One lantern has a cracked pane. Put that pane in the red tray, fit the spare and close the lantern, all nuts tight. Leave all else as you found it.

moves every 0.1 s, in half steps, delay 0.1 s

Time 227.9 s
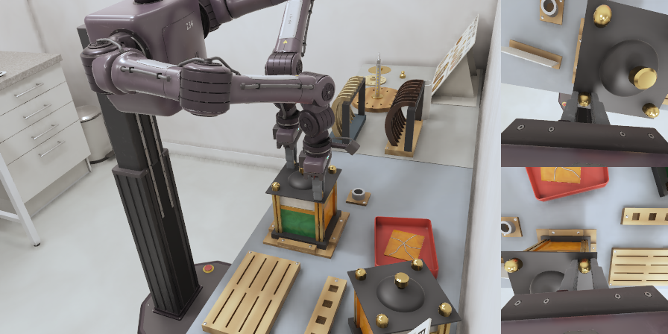C531 R523676493500600500467500406021e466579454 L508676533500600500468500405021e524562591

R494498504502616501500e504506501 L495498502500616500500
R494498504502616501500e503500503 L495498502500616500500e495490490
R496498505500616500500e503502503 L495498502500616500500e503508499
R496498505500616500500e503500503 L497498503500616500500e500502496
R497498503500616500500e503504503 L497498503500616500500e500500500
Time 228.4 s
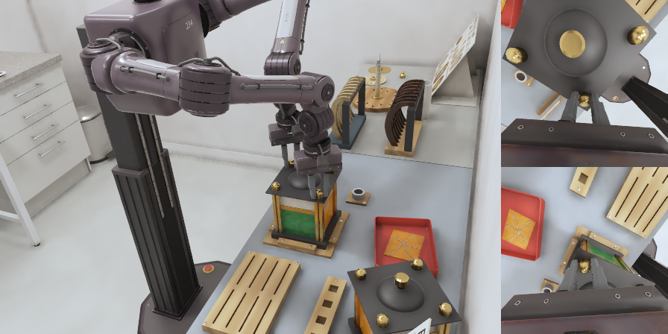C531 R522676493500600500400500500021e466579454 L508676533500600500400500499021e522557588

R497498503500616500500e502502505 L497498503500616500500e499500497
R497498503500616500500e503500503 L497498501500616500500e501504498
R497498503500616500500e503502503 L497500501500618500500e503508499
R495500502502616501500e503500503 L497500501502616501500e490482481
R495500502502608501500e501506503 L497500501500608500500
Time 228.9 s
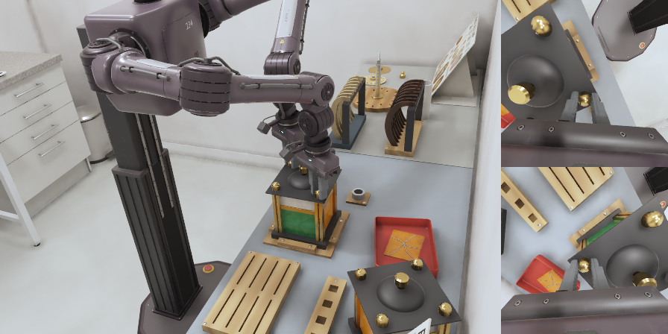C531 R523676493500600499456501590022e466579454 L508676533500600500456500590022e522557587

R495500502500568500500 L497498501500568500500
R497498503500524500500 L497498501500524500500
hold
L500498500
R499500502500500500515 L500498500500500500515
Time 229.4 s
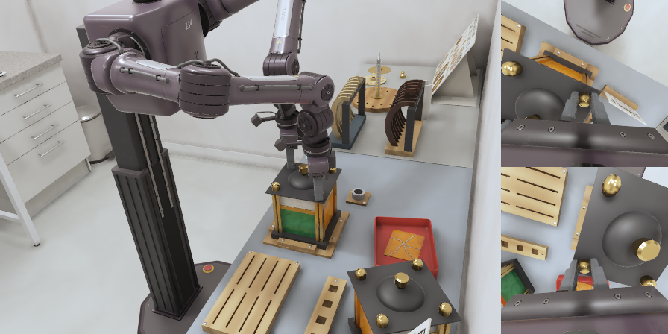C531 R522676493500600500507500600021e466580454 L508676533500600500506500600021e519552584

hold
hold
hold
hold
hold
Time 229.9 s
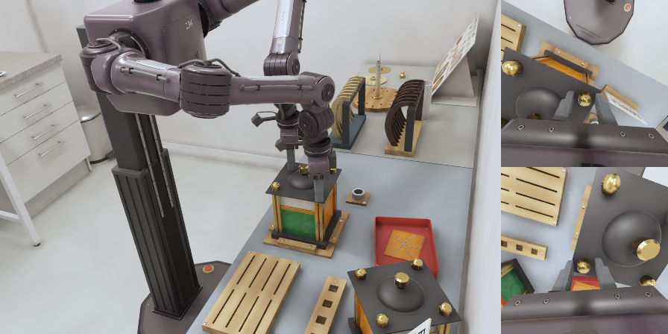C531 R522676493500600500507500600036e466580454 L508676533500600500506500600036e519552584

hold
hold
R497498501500450500500 L497498501500450500500
R497498501500400500500e507476509 L499498502500400500500
R497498501500386500500 L499500502500386500500
R497498501500386500500e507468511 L499500502501384498500
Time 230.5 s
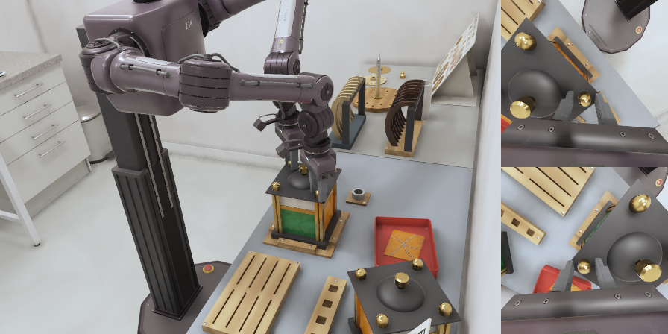C531 R522676493500600500459500591036e467577455 L508676533499600500459499591036e521555586

R497498501500384500500 L497500501501384498500
R497496501500384500500 L496498500498384499500e511528517
R497496501500384500500 L497498501498384499500
R499498502501384498500e509470521 L497500501500384500500
R497500501501384498500 L497500501500384500500
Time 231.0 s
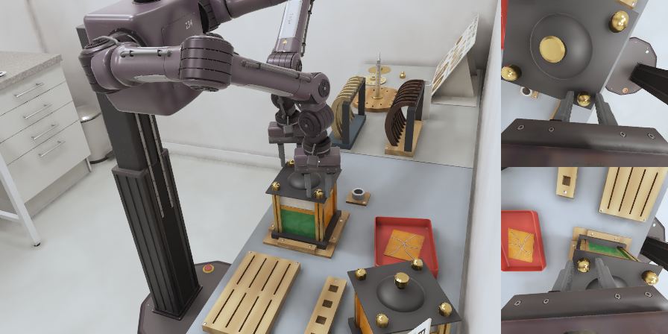C531 R522676493500600500400500503036e468568458 L508676533500600500400500502036e524564592

R498498499498384499500e507484515 L500498500500386500500
R497498501498386499500e507498511 L497498501500386500500
R498498499500386500500e504496508 L497500501500384500500
R497498501500384500500e502498505 L498500499500384500500
R497498501500384500500e502506501 L498498499500384500500
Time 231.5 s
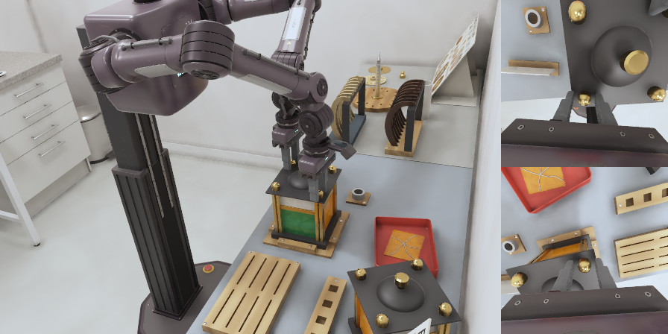C531 R522676493500600500454500411036e469563461 L508676533500600500454500411036e526573596

R496500500500384500500e503514499 L497498501500384500500
R497500501500384500500 L497500501500384500500
R498498499500384500500e502496505 L498500499500386500500e502518501
R497496501500384500500e501506498 L497498501500386500500e500498496
R496500500500386500500e502506501 L498498499500384500500
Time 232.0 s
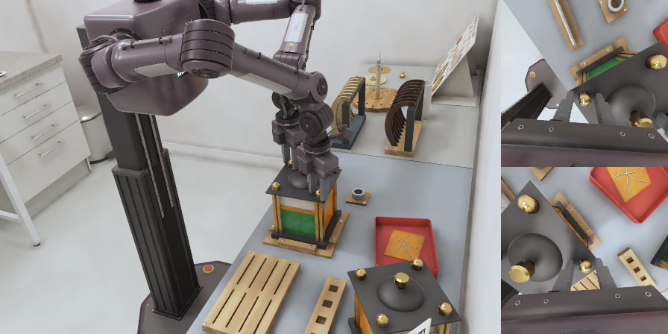C531 R522676493500600500560500420036e469563462 L508676533500600499560500420036e527579599

R498500499500386500500e503504503 L498498499502384501500e500502496
R500498500500384500500e502504501 L497500501500384500500e501496496
R497498501500384500500e502506501 L497498501500384500500e501500498
R497498501500384500500 L497498501500384500500e501500498
R497498501500392500464 L497498501500392500464
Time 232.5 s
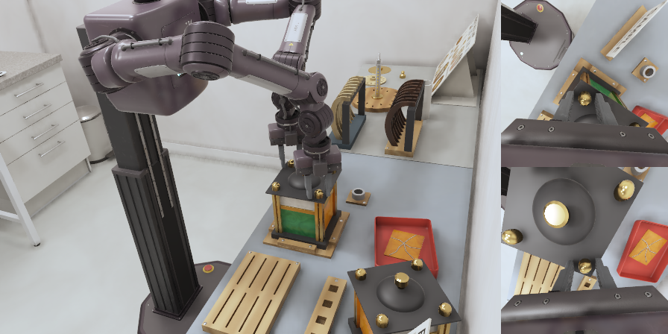C531 R522676493500600500598500519036e469564461 L508676533500600500598500519036e526579598

R497498501500434500500 L497498501500434500500e500506500
hold
R498498499500498500500 L498500499500498500500
hold
R498500499
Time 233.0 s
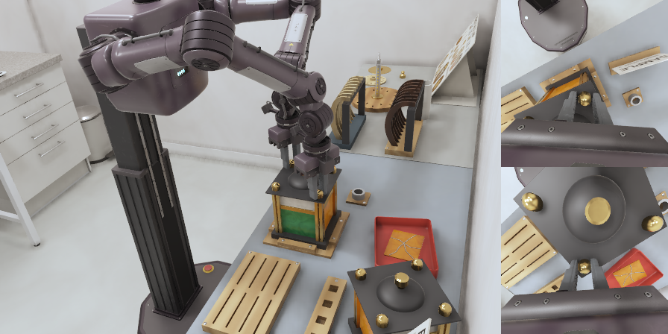C531 R522676494500600500583500556021e470560464 L508676533500600500582500557022e526580598

hold
hold
R498500499500508500500 L497498501500508500500
R498500499500550500500 L497498501500550500500
R498500499500594500500 L498498499500594500500
R497500501500614500500 L498498499500614500500e499474491
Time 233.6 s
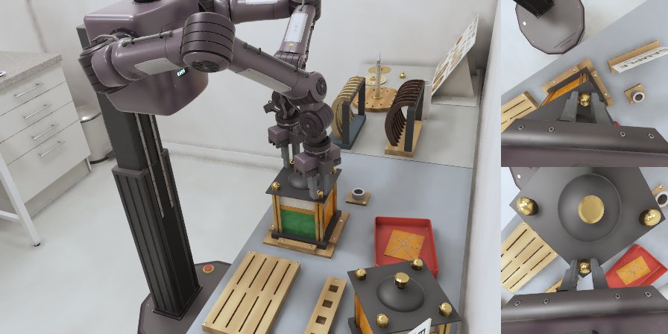C531 R522676493500600500587500549021e470561463 L508676534500600500587500550021e527579599

R497500501500616500500 L498498499500616500500
R496500500500616500500 L497498501501616498500e497470484
R496500500500618500500 L497498501500618500500
R496500500500616500500 L497500501500618500500
R496500500500616500500 L497498501498618499500e494470487
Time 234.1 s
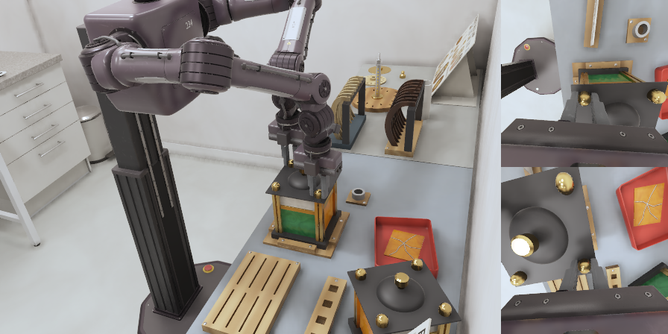C531 R523676493500600500578500438022e468571457 L508676533500600500579501438022e526572595

R495500502502618501500 L497498501498616499500
R495500502502616501500 L496498500500616500500
R497500503500616500500e500524500 L496498500500618500500e491468479
R497498503500618500500e503510503 L498498499498618499500
R497498501502618501500e503502503 L500498500498616499500
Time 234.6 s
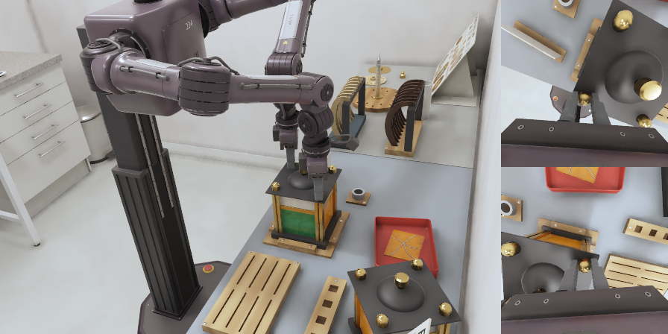C531 R522676493500600500478500402022e466579454 L508676534499600501478501402022e524563591

R499498502502616501500e503504503 L498498499500616500500
R500498500500616500500e504500506 L498498499500616500500e492482488
R498500499500616500500e504502506 L498498499500616500500e498498495
R498498499500616500500e503500503 L496498499500618500500e502504501
R497498501500618500500e505504504 L496498500500618500500
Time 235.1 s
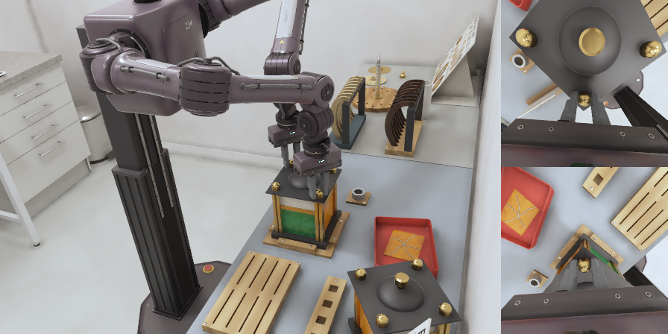C531 R522676493500600500403500477022e466579454 L508676533500600501403500476022e522557587

R497498501500618500500e503502503 L496500500499618502500e500498500
R497498501501618498500e502500501 L496500500499616502500e503506503
R496498500500616500500e502504501 L497500503500616500500e502506501
R496500500500616500500e503500503 L497500503501618498500e503506499
R495500502500618500500e501504503 L497498501500618500500e500500496
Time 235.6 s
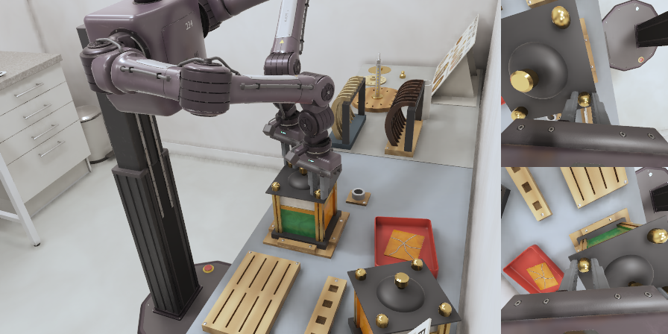C531 R523676493500600500437500577022e466579454 L508676533500600500437500577022e522556587

R495498502500608500500e503500503 L497500501500608500500e499496497
R495498502502568501500 L497500501498566499500e493490489
L497498501500522500500
hold
hold
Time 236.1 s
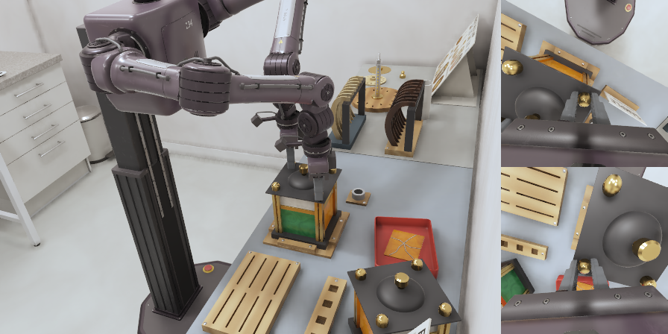C531 R522676493500600500506500600022e466579454 L508676533500600500505500600022e521555586

R499498502500500500515 L500498500500500500515
hold
hold
hold
R497500501
hold
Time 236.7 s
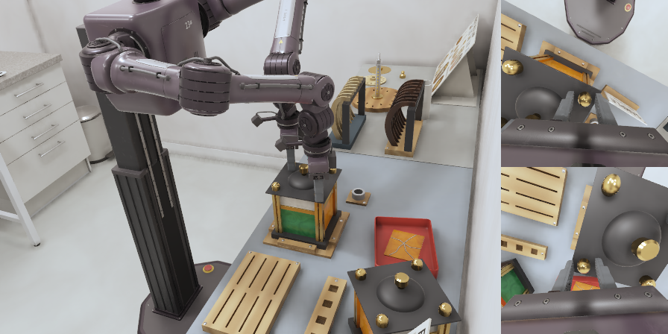C531 R522676493500600500506500600036e466579454 L508676533500600500506500600036e521555586

hold
hold
R498472499 L497474503
R496444499e498452499 L499444504
R490420492e491426496 L501420513
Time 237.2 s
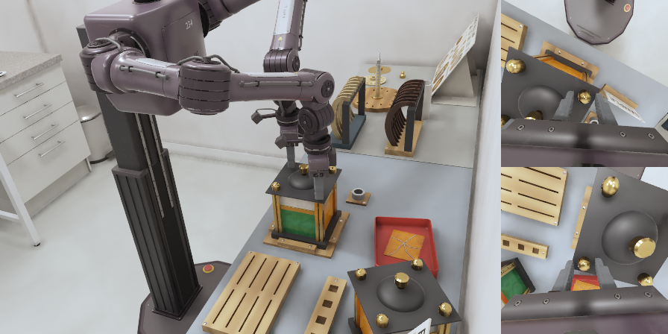C531 R522672493500600500506500600036e466578454 L508672533500600500506500600036e520553587

R480408480e477426487 L504412529
R467416458e458438469 L512418554
R458434441e447442465 L519434569
R461454445e453456472 L517454562
R472470460 L513470545
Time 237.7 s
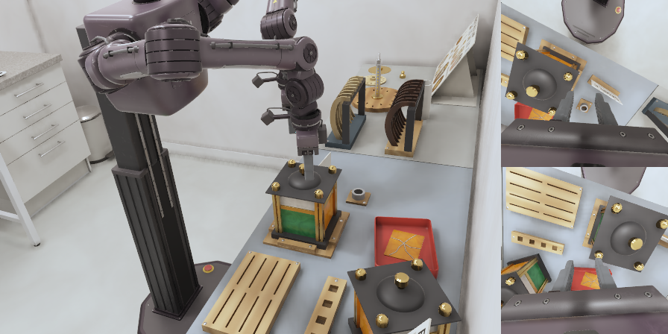C531 R515651483500600500506500600036e456559447 L511652546500600500506500600036e515539605

R484486479 L508486524
hold
hold
hold
R497498501
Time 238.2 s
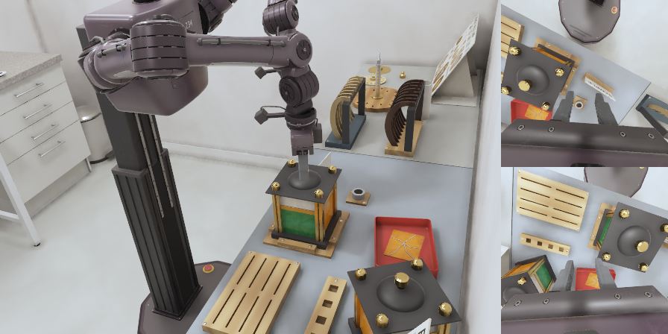C531 R513649478500600500506500600036e451556444 L513649550500600500506500600036e513537613

hold
L497498501
hold
hold
hold
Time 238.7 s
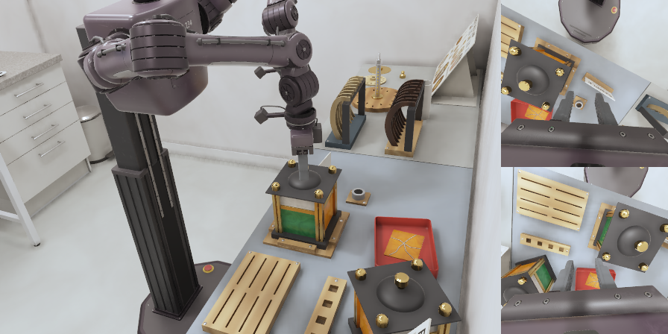C531 R513649478500600500506500600036e451556444 L513649550500600500506500600036e513537613

hold
hold
hold
hold
hold
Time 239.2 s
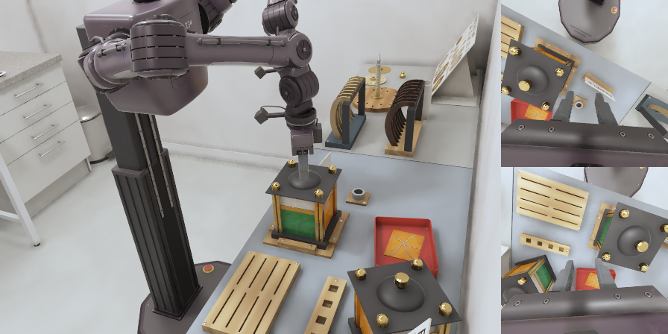C531 R513649479500600500506500600036e451556444 L513649550500600500506500600036e513537613

done
